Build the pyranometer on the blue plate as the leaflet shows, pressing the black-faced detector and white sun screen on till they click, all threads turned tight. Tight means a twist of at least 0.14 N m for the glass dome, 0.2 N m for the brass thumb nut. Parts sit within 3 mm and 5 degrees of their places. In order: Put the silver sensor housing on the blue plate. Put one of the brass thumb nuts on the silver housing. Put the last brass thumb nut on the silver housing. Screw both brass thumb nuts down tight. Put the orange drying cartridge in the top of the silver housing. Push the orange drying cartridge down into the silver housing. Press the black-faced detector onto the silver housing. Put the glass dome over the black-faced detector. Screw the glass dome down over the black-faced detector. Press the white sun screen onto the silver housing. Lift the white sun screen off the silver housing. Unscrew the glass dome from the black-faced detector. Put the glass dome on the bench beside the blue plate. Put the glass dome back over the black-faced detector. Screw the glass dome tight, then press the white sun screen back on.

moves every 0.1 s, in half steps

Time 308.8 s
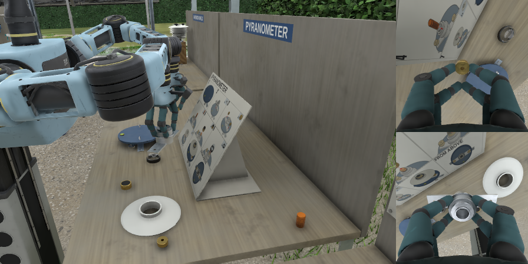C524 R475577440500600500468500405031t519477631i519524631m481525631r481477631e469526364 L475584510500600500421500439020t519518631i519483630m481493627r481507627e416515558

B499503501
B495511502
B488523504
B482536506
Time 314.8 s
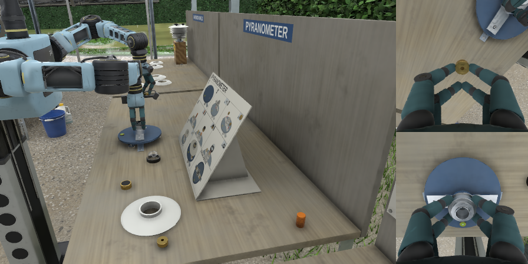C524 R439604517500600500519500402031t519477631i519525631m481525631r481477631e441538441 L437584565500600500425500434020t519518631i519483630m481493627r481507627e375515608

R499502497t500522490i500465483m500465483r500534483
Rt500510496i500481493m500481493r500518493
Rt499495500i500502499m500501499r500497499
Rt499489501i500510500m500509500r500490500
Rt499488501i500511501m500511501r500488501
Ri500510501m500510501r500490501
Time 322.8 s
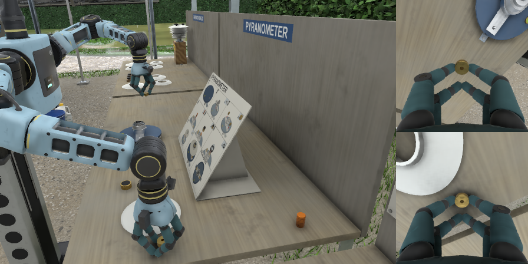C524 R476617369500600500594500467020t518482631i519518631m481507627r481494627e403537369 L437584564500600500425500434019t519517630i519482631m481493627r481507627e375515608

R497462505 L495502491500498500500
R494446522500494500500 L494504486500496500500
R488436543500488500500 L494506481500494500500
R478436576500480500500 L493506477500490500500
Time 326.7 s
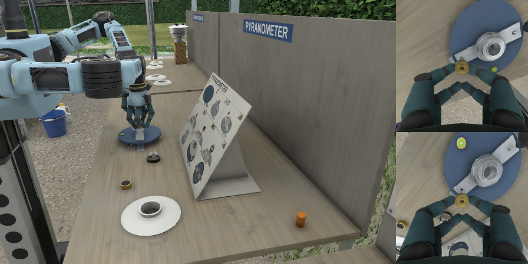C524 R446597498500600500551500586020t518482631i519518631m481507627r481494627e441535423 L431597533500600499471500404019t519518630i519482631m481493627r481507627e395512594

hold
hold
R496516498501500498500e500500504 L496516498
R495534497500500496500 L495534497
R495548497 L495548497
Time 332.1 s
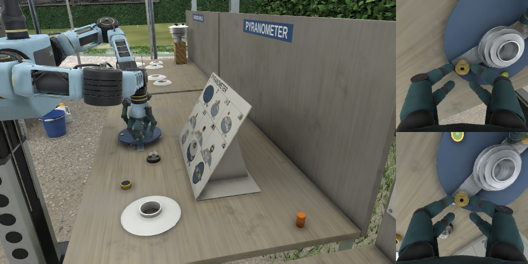C524 R446607498499600501554500584028t518478631i519522631m481522631r481478631e441539422 L431607533501600499467499406029t519523631i519478631m481479630r481522631e398518594

hold
R498500499498498499500
hold
hold
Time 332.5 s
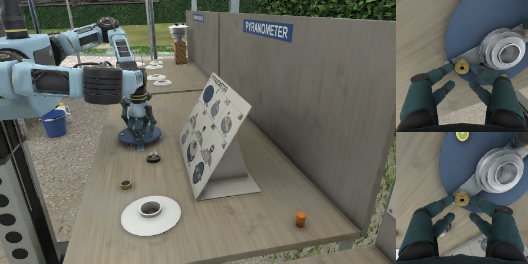C524 R446607498500600500551500586028t518478631i519522631m481522631r481478631e441539423 L431607533500600500471500404029t519523631i519478631m481479630r481522631e398518594

R498498499500504500500t501506500i500496501m500496501r500505500 L498498499501504498500t500494500i500504501m500504501r500495500
R496498498503514504500 L499498502500514496500
R492500494509550509500i500496500m500496500r500505500 L501500507493552488500t500494500i500504500m500504500r500495500
R488502488516588517500t500504499i500496499m500496499r500503499 L506504516486596478500t500497499i500504499m500503499r500496499
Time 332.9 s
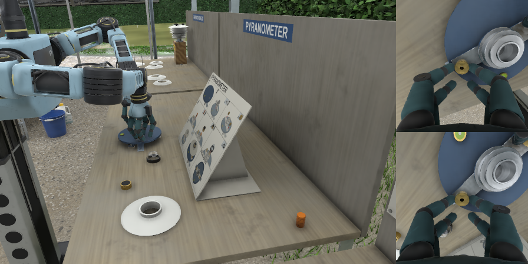C524 R446607498499600501557500582022t519481632i519519632m481519631r481482631e441539422 L431607533502600499464500407022t519518632i519480632m481482631r481518631e397519595

R483504485523618518500t500509496i500487495m500488495r500512495 L510504520482630478500t500491496i500513495m500512495r500488495
R480504486522634515500t500515493i500478490m500480491r500519491 L515504520483648481500t500486494i500522491m500519492r500481492e456518541
R477502489516640508500t500516493i500476489m500480491r500520491 L519502516487654489500t500484493i500523490m500519491r500481491e480514519
R474500494509642504500t500517494i500475489 L523500511494656495500t500483493i500524489m500514493r500486493e501512503
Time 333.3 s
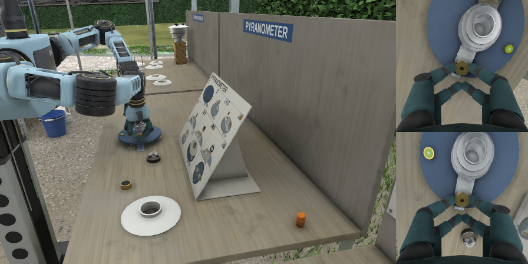C524 R443608496496599514595499530019t519483630i519518631m481506626r481494626e439543413 L433608536506599486411499454019t519517631i519482631m481494627r481505627e391521601

R473498500497642501500 L525498503504656497500i500524490m500511495r500489495e528508480
R475496506487642505500 L526496497512658497500t500484494i500523490r500490495e544502464
R477494511477642511500t500516494i500477490m500490496r500509496 L524494492521658493500t499485494m500510495e552492452
R482494514475636515500t500514494i500479491m500492496r500507496 L520492485527650486500i500522491m500509496r500491496e548484452
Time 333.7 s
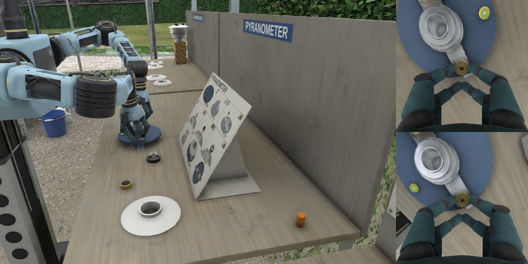C524 R439608496504599510590501456018t518483631i519518631m481506627r481495626e439544415 L437608536497599489406501535019t519517631i519482631m481494627r481505627e395522597

R488494512480602513500t500513495i500481492m500494497r500506497 L515494487522610486500t500486495i500521491r500492496
R492496507488560507500t500511495i500483493m500496498r500504498 L506496492513564491500t500486495m500508496
Rt500511496i500484494m500497499r500503499 L502496496506528496500r500493496
L501498498t500487495i500520492m500507496
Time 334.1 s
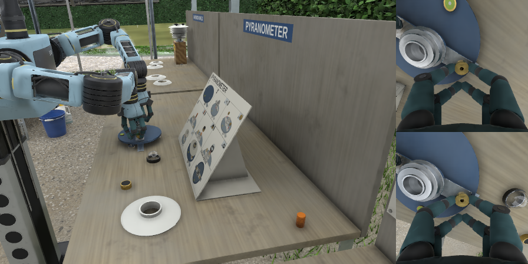C524 R438607498500600500563500422019t518483631i519518631m481506627r481494627e440545422 L439607535500600500433500574019t519517631i519482631m481494627r481505627e400520593

Rt500513496i500481493m500494498r500506498 Li500519492m500507497r500494497
Rm500494497r500506497 Lm500506497
Rt500510497i500486495m500496498r500504498 Lt499490497i500514495m500505498r500495498
R499498497500496500500t500503499i500495498m500499499r500501499 L500498500500494500500t500497499i500505498m500502499r500498499
R500500496504486497500t500499500i500501500m500501500r500499500 L497498501497484501500t500501500i500499500m500499500r500501500
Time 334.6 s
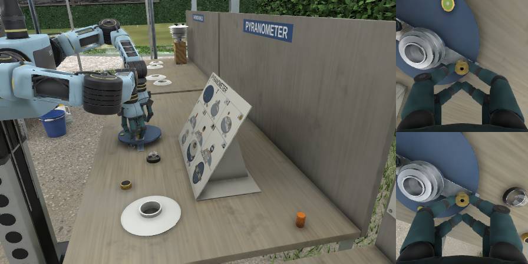C524 R438607498500600500563500422020t518483631i519519631m481507627r481494627e440545422 L439607535500600500434500575020t519517631i519482631m481493627r481506627e400520592

R504502491511452492500t500497500i500503500m500503500r500497500 L493500505488444507500t500503500i500497500m500497500r500503500
R509504486518412486500t500495500i500504500m500505501r500495501 L486502511478402514500t500504500i500496500m500496500r500504500
R514504485525382485500m500504500r500496500 L480504513473368514500e456516545
R517502488526366488500i500501500 L475504510475352510500i500499500m500496501r500504501e448508548
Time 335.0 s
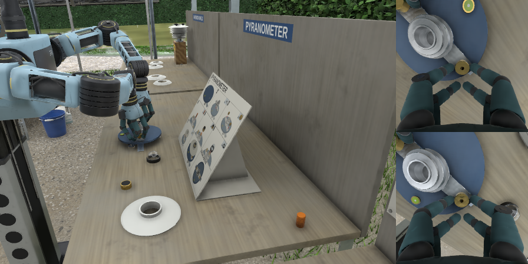C524 R439608496504600508586501449028t518478631i519522631m481511628r481490628e440544416 L437608536497600491410501544028t519522631i519478631m481490627r481510627e396522597

R520502492519360494500t500500499m500507502r500493502 L471502504482346505500m500492502r500508502e452498539
R522500495510358498500t500501500m500508503r500491503 L470500499490344502500m500491503r500509503
R523498502497358496500m500508503r500491503 L471498490503344504500m500492502r500509502
R522496509487358494500m500506502 L476496486512342508500m500495502r500506502
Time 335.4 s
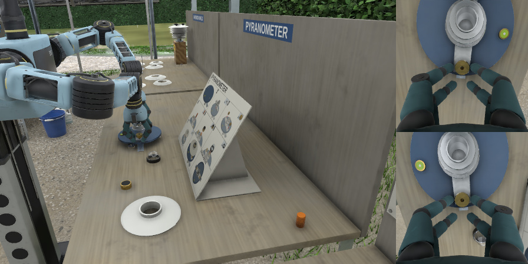C524 R443608496497599516598500521028t518478631i519522631m481518630r481482630e439543412 L433608536506599485407500464029t519522631i519478631m481482630r481518630e390521601

R518494513480358486500e518474569 L479496479518344518500m500497501r500504501e544476459
R514494516476364481500r500498501 L485494477520350523500m500498501
R507494512482400482500t500499500 L491494482515388520500
R503496508489440490500m500501500r500499500
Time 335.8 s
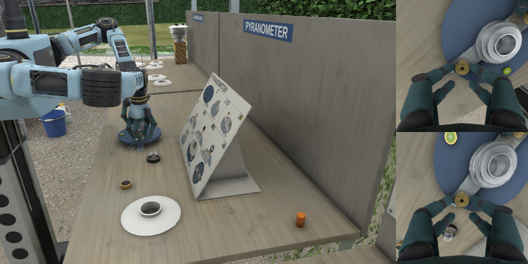C524 R445608498498600502560500580028t518478631i519522631m481521631r481478631e441539421 L431607534502600498460499408029t519522631i519478631m481479631r481522631e397518595

L496498494m500499500
hold
hold
hold
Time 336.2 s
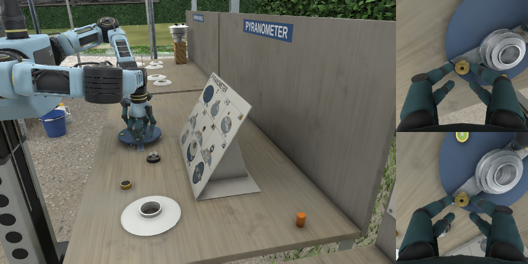C524 R446607498500600500551500586029t518477631i519522631m481522631r481478631e441539423 L431607533500600500471500404029t519522631i519478631m481478631r481522631e398518594

R499498497500504500500t500506500i500495500m500495500r500505500 L498498499501504498500t499495500i500505500m500505500r500496500
R497498496502514501500 L497498501500514496500
R493500492509550509500t500506500i500495500m500495500 L501500507493554488500t500495500i500505500m500505500r500496500
R488502488517588515500t500503499i500496499m500496499r500504499 L504504515486596478500t500499500i500502500m500501500r500499500
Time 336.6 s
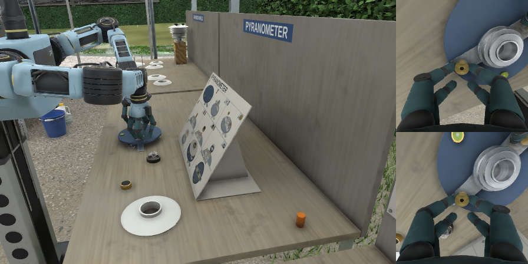C524 R445607498498600502561500579022t518482632i519519631m481517631r481483631e441539422 L431607534503600498458500409022t519519631i519481631m481483631r481518631e397518594

R484504483523620518500t500509496i500487495m500488495r500512496 L508504520482630478500t500494497i500511496m500509496r500491497e450516547
R480504486522634515500t500514493i500478490m500480490r500519491 L513504520483648481500t500488495i500520492m500517493r500483493e456518541
R477502489516640508500t500515493i500477489m500481491r500518491 L519502516487654489500t500484493i500524489m500521490r500479490e479518521
R474500494509642504500t500516494i500475489m500487494r500513494 L523500511494656495500t500485494m500515493r500485493e500516504
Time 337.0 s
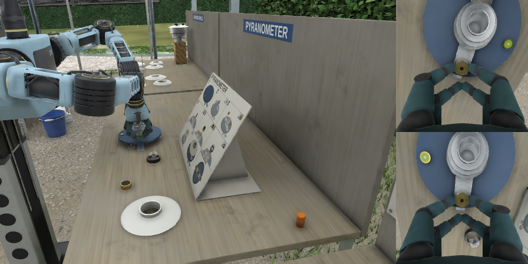C524 R443608496498599516598499521019t518483630i519518631m481505626r481494626e439542413 L433608536505599485407500463019t519517630i519482631m481495626r481506626e391521601

R473496500496642503500 L525498503504656497500t500484494i500525489m500511495e528508480
R475494506487642505500 L526496497512658497500e544500464
R477494511477642511500 L522494491522658491500e552492452
R480492513475636515500 L520492485527650486500e548484452
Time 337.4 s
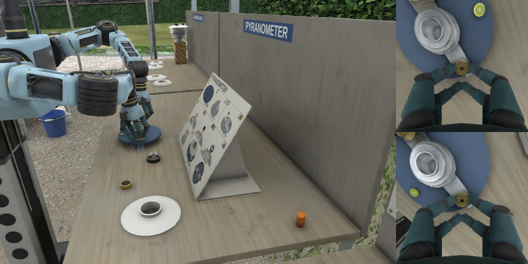C524 R439608497504600508585501448018t518483631i519518631m481505627r481494627e439543415 L437608536497600491410501544019t519517630i519482631m481495627r481506627e396522597

R486494511480602513500t501515494i500477490m500490495r500510495 L512492488522612486500
Ri500478491m500491496r500509496 L506494492
R495496502494526504500t501514495m500492496r500508496 L502496496506528496500
Rt500514495i500479491
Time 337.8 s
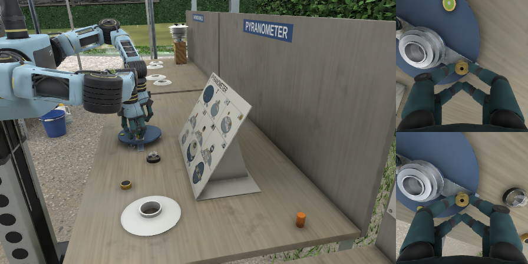C524 R438607498500600500562500422019t519483631i519518631m481505627r481494627e441544422 L439607535500600500434500575019t519517630i519482631m481495627r481506627e400520593

Rr500508496
R498498499t500513495i500480491m500493496r500507496
Rt500510497i500485495m500495498r500505498 Lt500488496i500519492m500508496r500492496
R498498499503496499500t500503499i500495498m500498499r500502499 L498498499500496500500t500496499i500507498m500503499r500497499
R499498497504486497500t500499500i500501500m500501500r500499500 L497498501496484503500t500501500i500499500m500499500r500501500
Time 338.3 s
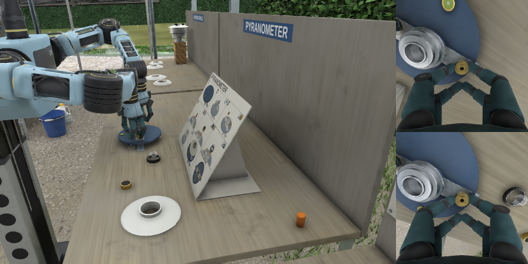C524 R438607498500600500563500422021t519482631i519519631m481506627r481493627e441544422 L439607535500600500434500575020t519518631i519482631m481494627r481507627e400520592

R504500493511450492500t500497500i500503500m500503500r500497500 L493500505488446507500t500503500i500497500m500497500r500503500
R509504486519412485500t500496500i500504500m500504500r500496500 L486502511478402514500t500503500i500496500m500496500r500504500
R514504485525380485500 L479504512473368514500e456516545
R518504486526366488500t500499500i500501500m500507501r500494501 L473504509475352510500i500499500e452512543
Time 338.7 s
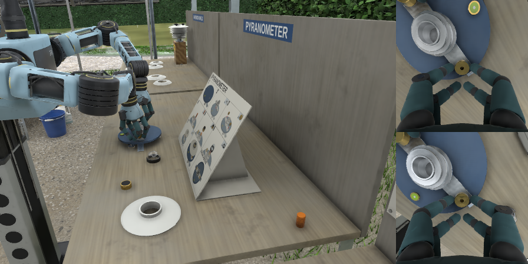C524 R440608496504599510590501457028t519478631i519523631m481510627r481489628e440543416 L437608536497599489406501534027t519521631i519478631m481491627r481511627e396522597

R520502492519360494500m500509502r500492502 L471502504482346505500m500494501r500504501e457500534
R522500495510360498500m500509503r500491503 L470500497493344501500m500491503r500507503
R523498502497358496500t500499500m500507503r500493502 L473498491503344504500m500491503r500508503
R522496509487358494500m500505502r500495502 L476496486510344507500t500501501m500493503r500507503
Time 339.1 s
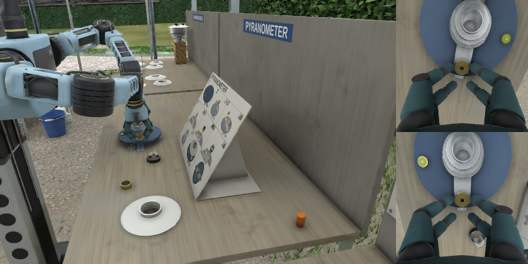C524 R443608496496599515595500530028t519478631i519522631m481519630r481480630e439542412 L433608536507599486411500454027t519521631i519478631m481482630r481517630e391521601

R518494513480356486500r500497501 L481496480516344517500m500495502r500505502e542478460
R514494516476364481500 L486494478520350523500t499501500r500504501
R507494512482400482500 L491494482515388520500m500498500
R504496506489440490500m500501500r500499500 L493494488509434513500
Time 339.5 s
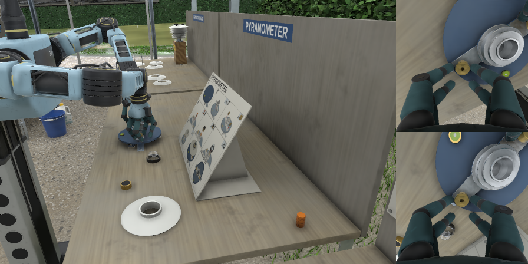C524 R446607498499600501557500582029t519477631i519522631m481521631r481478631e441540421 L431607534502600499464500407028t518522631i519478631m481479631r481522631e397518595

R501496503495474496500 Lm500499500
hold
hold
L498500499
R498500499500502500500t500505500i500495500m500495500r500505500 Lt500495500i500505500m500505500r500495500
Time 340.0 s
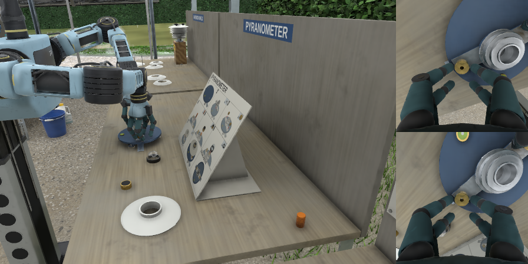C524 R446607498500600500551500586029t519477631i519522631m481522631r481478631e441539423 L431607533500600500471500404029t518522631i519478631m481478631r481522631e398518594

R496500498500504500500 L498500499501504498500
R495500497504514502500t500505500i500495500r500505500 L499500502499514497500t500495500i500505500m500505500r500495500
R493502492509550509500t500502499i500496499m500497499r500504499 L501502507493554488500t500498499i500505498m500504499r500496499
R489504486516588517500t500508497i500487495m500489496r500512496 L504504515486596478500t500492496i500515494m500512495r500488495
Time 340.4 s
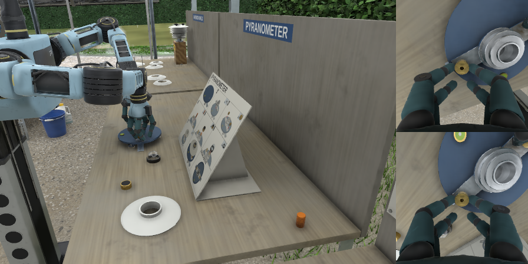C524 R445607498499600501557500582022t519481631i519519631m481517631r481483631e441539422 L431607534502600499464500407022t518519631i519481632m481483631r481517631e397518594

R484504483521620517500t500514494i500478490m500481491r500519491 L508506520483630476500t500486494i500523490m500520491r500481491e450516547
R480504486522634515500t500515494i500476489m500481491r500519491 L515504519483648481500t500485494i500524489m500519491r500481491e455514543
R477502489516640508500t500516494i500475489m500486493r500513493 L520502514487654489500t500484494i500524489e478514523
R474500494509642504500m500489495r500511495 L524500510494656495500r500489495e504516502
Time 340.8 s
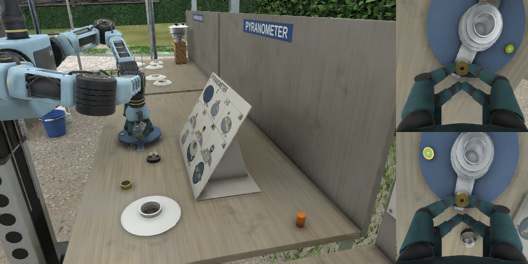C524 R443608496496599514595499530019t519483630i519517631m481506626r481495626e439543413 L433608536507599486411499454019t518517630i519483631m481495626r481506626e391521601

R473498500496642503500 L525498503504658497500e527510482
R473496505487642505500 L526496497512658497500e544502464
R477494511478642509500 L523494489522658491500e552494452
R480494513475636515500 L520492485527650486500e549486450
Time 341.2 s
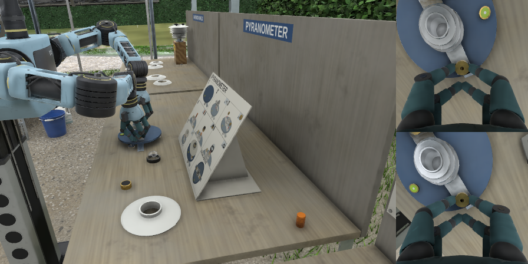C524 R439608496504599510590501456019t519483630i519518631m481506627r481495627e439544415 L437608536497599489406501535019t518517630i519483631m481495626r481506627e396522597

R486494511480602513500 L513494486522610486500
L506496492513566491500
R495496502494526504500 L502496496506528496500
R496498500
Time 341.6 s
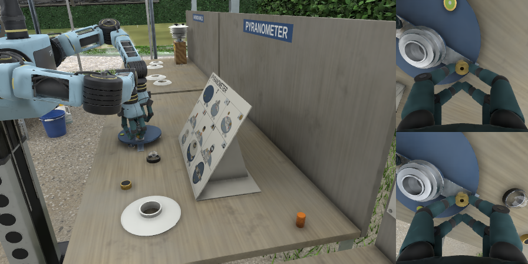C524 R438607498501600500563500422018t519483630i519517631m481506627r481495627e440544421 L439608535500600500433500574019t518517630i519483631m481495626r481506627e400520593

hold
L498498499
Rt500512496i500481492m500492496r500508496 Lt500489496i500519492m500508496r500492496
R498498499503496499500t500504499i500493498m500497499r500503499 L498498499500494500500t500496499i500506498m500503499r500497499
R499498497504486497500t500499500i500501500m500501500r500499500 L497498501496484503500t500501500i500499500m500499500r500501500
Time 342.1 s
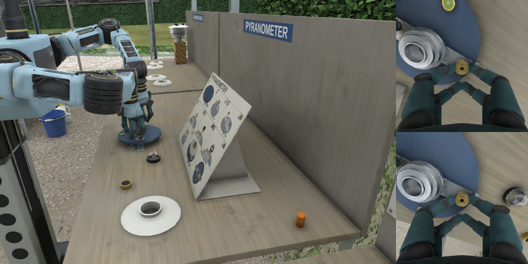C524 R438607498500600500562500422019t519483630i519518631m481506627r481494627e441544422 L439608535500600500434500575020t518518630i519482631m481494627r481506627e400520592

R504500493511450492500t500497500i500503500m500503500r500497500 L492500507488446507500t500503500i500497500m500497500r500503500
R509504486518412486500t500496500i500503500m500504500r500496500 L486504511478404514500t500503500i500497500m500497500r500503500
R514504485525380485500e488488438 L479504512474370512500e457514543
R518504486526366488500t500499500m500506501r500493501 L473504509475352510500e452510543
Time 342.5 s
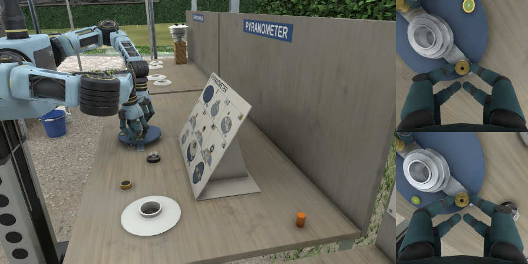C524 R439608497504600508586501449027t519479631i519521631m481510627r481491627e440544416 L437608536497600491410501544026t518521630i519479631m481491627r481509627e396522597

R520502492519360494500m500508502r500491502 L471502504482346505500m500494501r500506501e457498534
R522500495510358498500m500509503r500491503 L470500497490344502500m500491502r500509502
R523498502497358496500t500500501m500507503r500493503 L473498491503344504500i500499500m500490503r500510503
R522496509487358494500t500499500m500505502r500495502 L476496486512344508500m500492503
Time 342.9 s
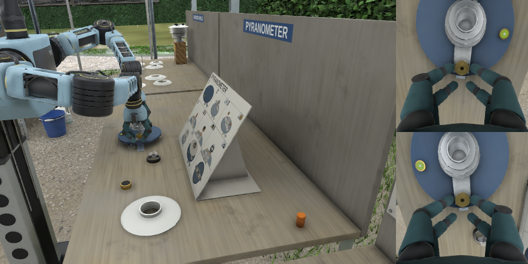C524 R442608496497599515598500521027t519478631i519522631m481519630r481481630e439542412 L433608536506599485407500464027t518522630i519479631m481484629r481517629e390521601

R520494514480358486500m500503501 L481494480518342518500r500505502e544480459
R514494516477364482500 L485494477520350523500m500497501e554482448
R507494512481398484500 L489494481515388520500t500501501r500502501e544488455
Rm500501500r500499500 L493496488
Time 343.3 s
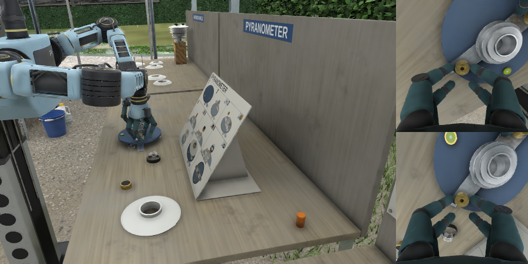C524 R445608498498600502560500580028t519478631i519522631m481521631r481479631e441539421 L431608534502600498460499408028t518522631i519478631m481479631r481521631e397518595

hold
R497498501499492497500 Lm500499500
hold
hold
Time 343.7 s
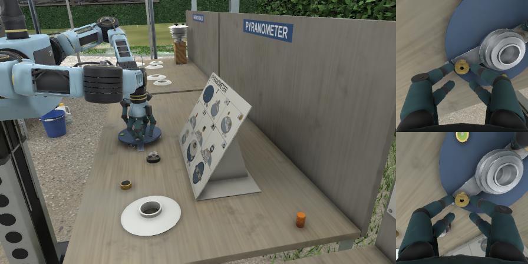C524 R446607498500600500551500586028t519478631i519522631m481522631r481478631e441539423 L431607533500600500471500404029t518523631i519478631m481478631r481522631e398518593

R499500497500504500500t500504500i500495500m500496500r500505500 L498500499500502500500t500494500i500505500m500504500r500495500
R497500496503514504500 L499500502499514497500
R494502490509550509500t500504500i500495500m500496500r500505500 L502502510493552488500t500494500m500504500r500495500
R489502486516588517500t500499500i500499500m500498500r500501500 L504504515486596478500t500498499i500501500m500501500r500499500
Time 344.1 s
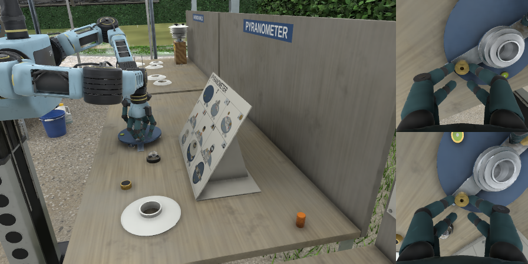C524 R445607498498600502561500579022t519481631i519519632m481518631r481483631e441539422 L431608534503600498459499409022t518519632i519481631m481482631r481517631e398518594

R484504483521620517500t500505498i500490496m500492497r500508497 L509504518483630476500t500492497i500510497m500508497r500491497e450514549
R481504484522634515500t500511496i500481492m500484494r500516493 L515504519483648481500t500486494i500519492m500517493r500483492e458516540
R477502489516640508500t500515494i500474488m500479490r500522490 L519502516486654487500t500483493i500524489m500522490r500478489e475516524
R475500492509642504500m500485493r500516493 L523500511492656494500m500515493r500485492e501516503
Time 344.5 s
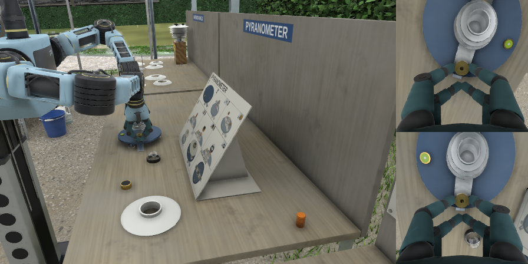C524 R442608496497599515598499521019t519482630i519518631m481506626r481495626e439542413 L433609536506599485407500463019t519517631i519482631m481494626r481505626e391521601

R474498498496642503500t500515495i500474489m500489495 L527496504504658497500r500490496
R474496503487642505500 L526494497512658497500m500509496
R476494508478642509500 L525492490524658492500
R479494512473636514500 L520492485527650486500e549484450
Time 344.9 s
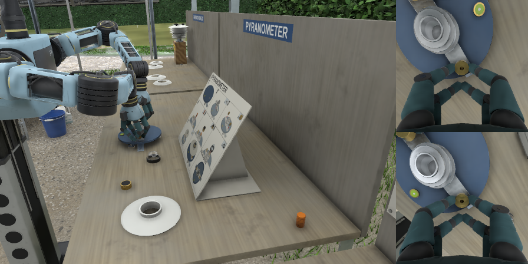C524 R439608497504600508585501448019t519483630i519518631m481506627r481495627e439543415 L437608536497600491411501545019t519517631i519482631m481493627r481505627e395522597

R484494510479602512500 L513492486522610486500t500485494i500521491m500509496r500492496e538486458
L507494490513566491500t500486495m500508496r500493496
L503496495507528495500i500520492m500507497
Lt499487495r500494497
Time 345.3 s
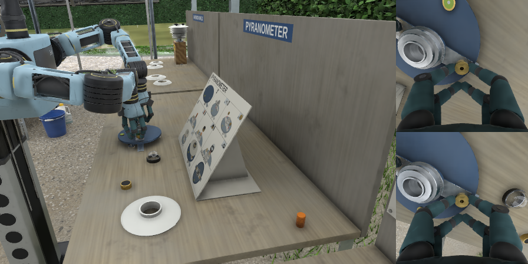C524 R438607498501600500562500422019t519483630i519518631m481506627r481495627e441544422 L439608535500600500434500575019t519517631i519482631m481493627r481505627e400520593

R495498497 Li500519492
hold
Rt500511496i500480492m500492496r500508496 L498496499500498500500t500490497i500514495m500505498r500496498
R495498497500496500500t500504499i500493498m500497499r500503499 L498498499499494502500t500497499i500505498m500502499r500499499
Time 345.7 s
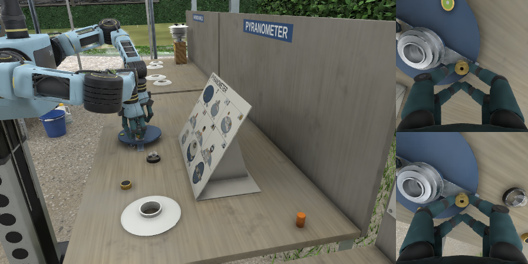C524 R438607498501600500562499421020t519482630i519518631m481506627r481495627e441544422 L439608535500600500434500575019t519517631i519482631m481493627r481505627e400520592

R495500496503486499500t500499500i500501500m500501500r500499500 L497498501496484503500t500501500i500499500m500499500r500501500
R500502491511450492500t500497500i500503500m500503500r500497500 L493500505489446508500t500503500i500497500m500497500r500503500
R507504486520410487500t500496500i500503500m500504500r500496500 L486502511480402513500t500504500i500496500m500495500r500504500
R514504485525380485500 L479504512474368512500e457514543
